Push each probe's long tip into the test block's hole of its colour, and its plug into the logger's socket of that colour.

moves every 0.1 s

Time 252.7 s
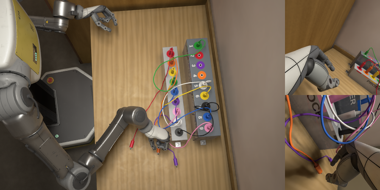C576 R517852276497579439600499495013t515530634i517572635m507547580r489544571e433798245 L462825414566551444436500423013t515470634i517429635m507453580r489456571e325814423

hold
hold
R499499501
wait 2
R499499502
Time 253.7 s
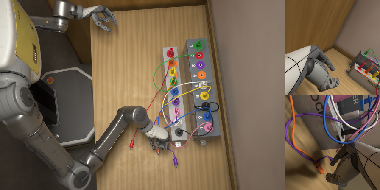C576 R517852276497579439600500495013t515530634i517572635m507547580r489544571e433799246 L462825414566551444436500424013t515470634i517429635m507453580r489456571e325813423

R498510500493492500500e502497498
R498513500491490500500
R498512501492491500500
R499514501495494500500
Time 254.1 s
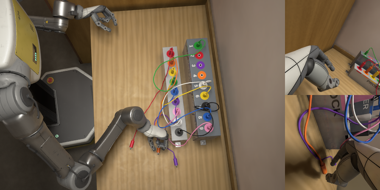C576 R517857276505572430600500507013t515530634i517572635m507547580r489544571e433798246 L462825414566551444436500423013t515470634i517429635m507453580r489456571e325813423

R499514501
R499512501
R499508501
R499503500
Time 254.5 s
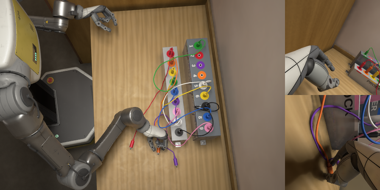C576 R517862276506570429600500509013t515530634i516571635m507547580r489544571e433799247 L462825414566551444436500423013t515470634i517429635m507453580r489456571e325813423

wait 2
R499501500500500500500
hold
Rt500501500
Rt500504500i500496500
hold
Rt501505500
Rt501505500i501495500
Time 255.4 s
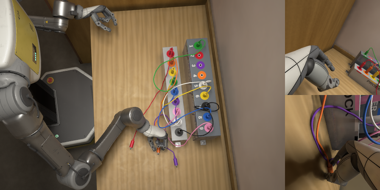C576 R517862276506570429600500509011t515531635i516570636m507547580r489544571e433800247 L462825415566551444436500423013t515470634i517429635m507453580r489456571e325813423

Rt501506500i501494500
Rt501506500i501494500
Rt501507499i501493499
Rt501508499i501492499
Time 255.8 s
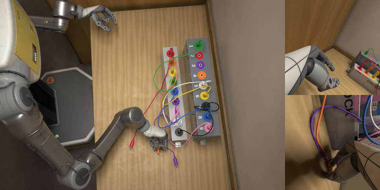C576 R517862276506570429600500509006t516534635i517566636m507547580r489544571e433800247 L462825415566550444436500423013t515470634i517429635m507453580r489456571e326813423

Ri501493499
Rt501504499i501497499
Rt502518494i503483494m500500498r500500498
Rt504531488i506471488m500500496r500500497
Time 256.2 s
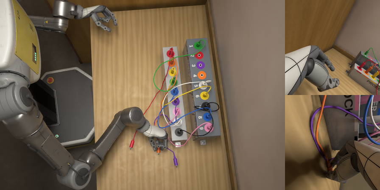C576 R517862276506570429600500509003t516536635i517564636m507547580r489544571e433800247 L462825415566551444436500424013t515470634i517429635m507453580r489456571e326813423

Rt505539482i507464482r500500497
R498501500t505538482m500500497r500500497
R498498500t505538482m500500497r500500497
R499493500t505537483m500500497r500500497
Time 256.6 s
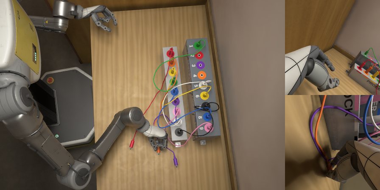C576 R517862276506570429600500509001t516538635i517562636m507547576r489544567e433799247 L462825414566551444436500423013t515470634i517429635m507453580r489456571e326814423

R499487500t505537483m500500497r500501497
R498481501t503530487i505472487m500500497r500501497
R496473504502499498500t502523492i503479492m500500497r500501497e501491490
R494465508505498496500t502519493i503482493m500500497r500501497e498490486
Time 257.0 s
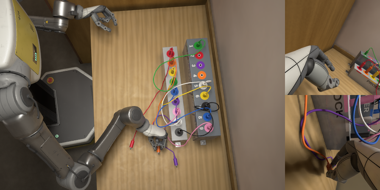C576 R517855277507571430600499509001t516538635i517562636m507547572r489545563e433797244 L462825414566551444436500424013t515470634i517429635m507453580r489456571e325813423

R489462515510498493500t502521492i503480492m500500497e491491485
R484463521514498491500t503525491i505476490m500500497r500501498
R483465525516499490500t503529489i505473488m500501498r500501499
R483469528517500490500t504532487i506470486m500501498
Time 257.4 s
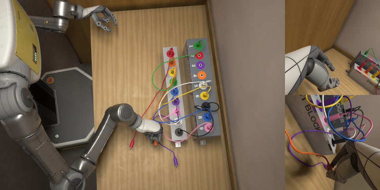C576 R512841285518581444598486511002t516537635i517562636m507548569r489546560e427795239 L462825414566551444436500424013t515470634i517429635m507453580r489456571e325813423

R483471531518502491500t504535485i506467484
R484473533518503491500t505538482i507464481e489511506
R485474534518505492500t505538482
R487475535518506493500t505538482
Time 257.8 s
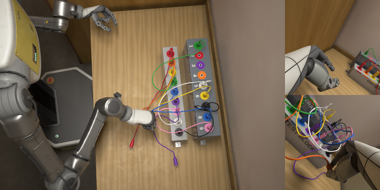C576 R506830298527590465596472502001t516538635i518562636m507548567r489546560e422799241 L462825414566551444436500423013t515470634i517429635m507453580r489456571e326814423

R489476536518507495500t505538482
R490477537517509495500t505538482e500523532
R493478538517510495500t505538482e504523538
R496478539516511495500t505538482e507523543
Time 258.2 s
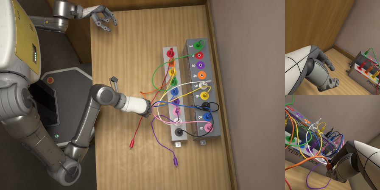C576 R502821314531594485593467482001t516538635i518562636m507548567r489546560e421808253 L462825414566551444436500423013t515470634i517429635m507453580r489456571e326813423

R499478539516512495500t505538482e510522548
R501478539515512495500t504531487i505471486e512519551
R506480538515513495500t502523492i503479492m500501499r500501499e515516554
R510480537514514496500t502520493i503482493e511515561
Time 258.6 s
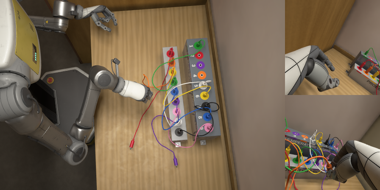C576 R503813328535594499587467463002t516538635i517562636m507548567r489546560e426816274 L462825415566551444436500423013t515470634i517429635m507453580r489456571e326814423

R516482536514514496500t502522492i503480492e507512567
R520483535513514495500t503525491i504476490m500500501e515503557
R525486531513515495500t503529489i505473488r500500501e522496546
R530487527513515495500t504532487i506470486e524493542
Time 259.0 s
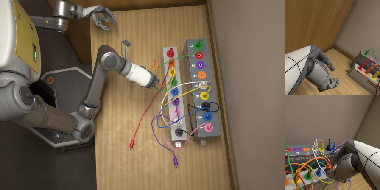C576 R512805345543590510573472437002t516538635i520563636m507549567r489547560e432818297 L462825415566550444436500423013t515470634i517429635m507453580r489456571e325813423

R534490523512516495500t505534485i504466483e521491541
R536492520511516494500t505538482i507464481e520489537
R539495515511516494500t505538482e520487532
R541498511511516494500t505538482e520486529
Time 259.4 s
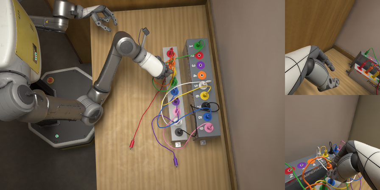C576 R528802354551585514555480419002t516538635i517562636m507549567r489547560e441814313 L462825415566551444436500423013t515470634i517429635m507453580r489456571e325813423

R542502507511516494500t505538482e519485526
R542505504510517494500t505538482e519484523
R542509501510517493500t505538482e522483517
R541512499510517493500t505538482e523482513
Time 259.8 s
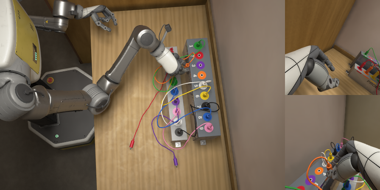C576 R546804357561578512532490406002t516538635i517562636m507549567r489547560e449808323 L462825415566551444436500423013t515470634i517429635m507453580r489456571e325813423

R539517496509517493500t505538482e523482509
R535520494508516493500t505538482e523481505
R528520492506512495500t505538482e519485502
R520517492504507497500t505538482e512490501
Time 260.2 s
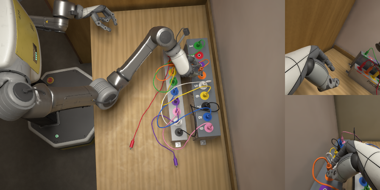C576 R561812356569572506510498401002t516538635i517562636m507549567r489547560e458800326 L462825415566551444436500423013t515470634i517429635m507453580r489456571e325813423

R510511494t505538482
R502504497500501499500t505538482
R499500498t505535484i507467483
Rt504527490i505474489m500500499r500500499
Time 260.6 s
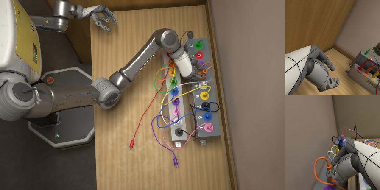C576 R563815354571571505507499400002t516538635i517562636m507549567r489547560e459799327 L462825415566550444436500423013t515470634i517429635m507453580r489456571e325813423

Rt502519493i503482493
R499500499t502520493
R497503499498499499500t502520493
R497505499496499499500t502520493m500500501
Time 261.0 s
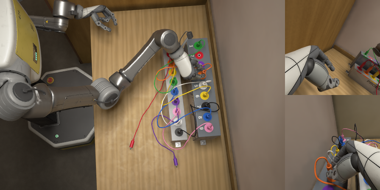C576 R563816354571570504508497400002t516538635i517563636m507549567r489547559e458800326 L462825415566550444436500424013t515470634i517429635m507453580r489456571e325813423

R498506499t502520493
R499506499t502520493r500500501
R499506499t502520494i503481493
R499506499t502520494
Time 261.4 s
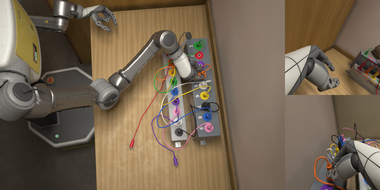C576 R563818354571570503508495400002t516538635i517563636m507549568r489547560e458800326 L462825415566550444436500424013t515470634i517429635m507453580r489456571e325813423

R499510499t503523492i504477491
R500513499t503527490i505474489
R501515499t504530488i506471487
R502516498t504533485i506468484
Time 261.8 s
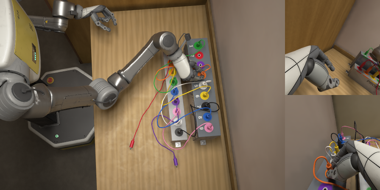C576 R563820354572569503508495400001t517539635i517563636m507549568r489547560e457801326 L461825415566550444436500424013t515470634i517429635m507453580r489456571e325813423

Rt504536483i507465482
Rt505537482i508463481
Rt505536482i507463481
Rt505536483
R501509498t502521492i504478491
R500504498t500502500i500498500
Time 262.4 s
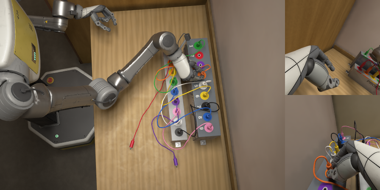C576 R563820354572569503508495400001t517539635i518563636m507549568r489547560e457801326 L461825415566550444436500423013t515470634i517429635m507453580r489456571e326814423

R500501498t500499500i499500500
R500500499i499500500
Rt500500499i500500499
Ri500501499
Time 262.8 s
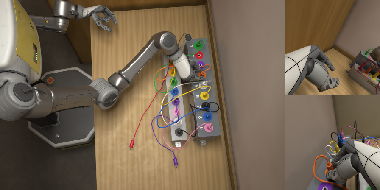C576 R563821354571570503508496400005t516537635i517565637m507549568r489547560e457801326 L462825415566551444436500424013t515470634i517429635m507453580r489456571e325814423

R497496498t499497499i499504499
R493490498t499493499i499507499m500498504r500498504
R488482498500499500500t499493500i499506500m500496506r500497507
R483474497499498501500t499496500i499502500m500499505r500497507
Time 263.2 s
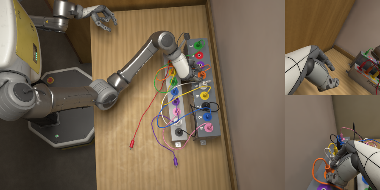C576 R560817354571570503509496401012t515531634i516571635m507547571r489545564e456802325 L462825415566550444436500424013t515470634i517429635m507453580r489456571e325813423

R478468494497494502500t500499500i500499500m500500503r500499506e495508486
R473461489495488504500t500501500m500500502r500499504e495509476
R471459481493484506500m500500502e495510469
R471459471492483506500m500500502e496509464
